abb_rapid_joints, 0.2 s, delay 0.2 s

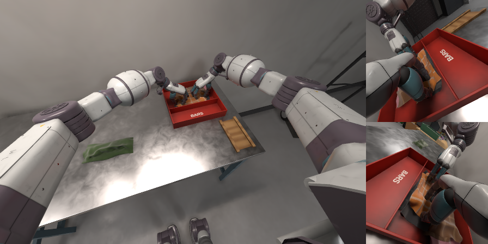R joints 81 40 -72 54 113 -74 -89, 797 -310 31, -1 3 -100, -2 100 3, 44, tips 22 28 153, 30 91 155, 6 92 154. L joints 85 12 -83 60 100 -53 -54, 773 -148 29, -1 -4 -100, -1 100 -4, 28, tips 22 -35 152, 30 -80 153, 6 -87 154. Torso joints 512. Base. Head -14 54. Camera 163 -18 673, 56 -14 -81, -25 -97 0
T_ROB_R: MoveAbsJ [81.3,39.7,-72.4,53.6,113.4,-73.7,-88.7], vmax, fine, tool0;
T_ROB_R: g_MoveTo 43.6;
T_ROB_R: Set_thumb [21.6,27.8,152.8];
T_ROB_R: Set_index [29.9,91.2,154.6];
T_ROB_R: Set_middle [6.0,92.4,154.2];
T_ROB_L: MoveAbsJ [84.8,12.1,-83.1,60.1,100.3,-53.2,-53.7], vmax, fine, tool0;
T_ROB_L: g_MoveTo 27.8;
T_ROB_L: Set_thumb [22.1,-35.2,152.2];
T_ROB_L: Set_index [29.9,-79.5,153.2];
T_ROB_L: Set_middle [5.8,-87.3,153.8];
Set_torso [511.9];
Set_base [0.0,0.0,0.0];
Set_head [-14.3,54.5];

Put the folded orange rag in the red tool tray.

T_ROB_R: MoveAbsJ [81.3,39.6,-72.4,53.4,113.3,-73.7,-88.6], vmax, fine, tool0;
T_ROB_R: g_MoveTo 43.4;
T_ROB_R: Set_thumb [21.6,26.3,152.8];
T_ROB_R: Set_index [30.0,91.0,154.6];
T_ROB_R: Set_middle [5.9,90.9,154.2];
T_ROB_L: MoveAbsJ [84.8,12.0,-83.1,60.0,100.3,-53.3,-53.7], vmax, fine, tool0;
T_ROB_L: g_MoveTo 29.7;
T_ROB_L: Set_thumb [21.5,-31.9,153.4];
T_ROB_L: Set_index [29.9,-79.4,154.8];
T_ROB_L: Set_middle [5.8,-84.7,154.8];
Set_base [0.0,0.1,0.0];
Set_head [-14.2,54.5];
